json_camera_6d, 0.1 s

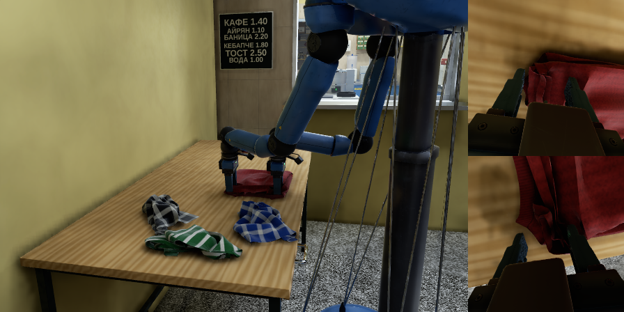R 184 133 1575, 4 95 32, 24 -32 91, 60. L -11 126 1623, 5 94 33, 23 -33 92, 60. Base. Camera 1359, -2 -97 -25
{"right": {"position": [0.184, 0.133, 1.575], "rotation": [-0.969, -0.039, 0.243, 0.242, -0.324, 0.914], "gripper": 0.060}, "left": {"position": [-0.011, 0.126, 1.623], "rotation": [-0.971, -0.033, 0.237, 0.234, -0.328, 0.915], "gripper": 0.060}, "base": [0.000, 0.000, 0.000]}

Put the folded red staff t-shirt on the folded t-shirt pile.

{"right": {"position": [0.186, 0.121, 1.569], "rotation": [-0.969, -0.051, 0.240, 0.243, -0.320, 0.916], "gripper": 0.060}, "left": {"position": [-0.011, 0.115, 1.617], "rotation": [-0.971, -0.048, 0.233, 0.236, -0.326, 0.915], "gripper": 0.060}, "base": [0.000, 0.000, 0.000]}
